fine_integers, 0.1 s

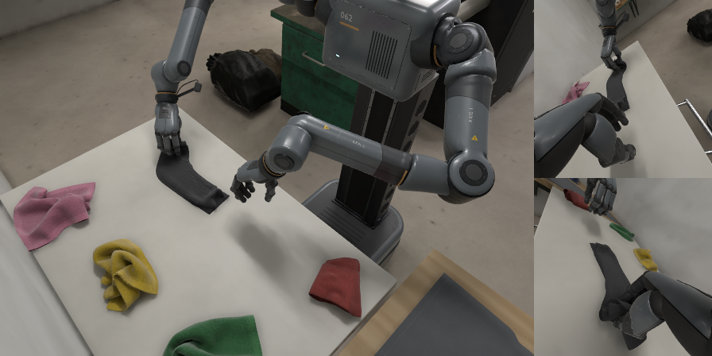R 536 -335 151, 8 8 -99, 71 69 12, 9, tips 16 33 124, 25 59 125, 6 58 125, -13 53 121. L 520 8 215, -2 9 -100, -27 96 10, 34, tips 17 -22 124, 26 -73 125, 6 -72 124, -15 -73 121. Base. Camera 941 459 953, -47 -47 -74, -71 71 0
53607,-33487,15059,12035,28494,1714,869,1635,3324,12354,2455,5886,12516,560,5800,12485,-1307,5281,12149,51971,849,21491,4293,-30964,-1488,3449,1688,-2152,12362,2588,-7274,12462,560,-7227,12443,-1489,-7283,12144,0,0,0

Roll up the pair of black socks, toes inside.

53844,-33150,15445,12152,28959,258,0,1748,4578,11967,2357,5011,12225,560,5464,12278,-1270,5253,12070,51983,824,21492,4292,-30964,-1483,3441,1679,-2176,12360,2597,-7266,12465,560,-7219,12446,-1505,-7359,12147,0,0,1
